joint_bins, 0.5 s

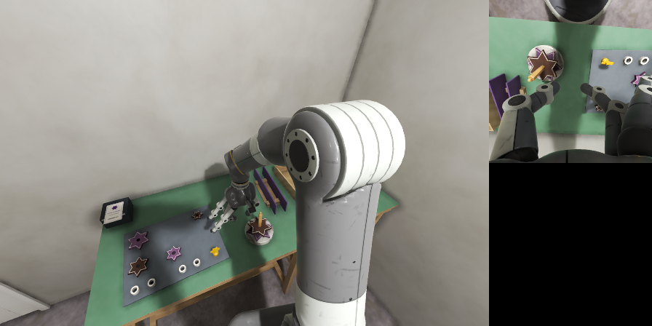R joints -1 14 12 120 -18 53 -103, 492 89 202, 0 0 -100, -25 97 0, 38, tips 0 -32 176, 30 122 160, 0 29 178, -30 119 162. Torso joints 774. Base. Camera 24 144 854, 77 -11 -63, -15 -99 0

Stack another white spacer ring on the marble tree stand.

87 142 145 132 119 108 179 39 128 135 127 128 125 130 128 119 126 128 125 129 128 128 128 128
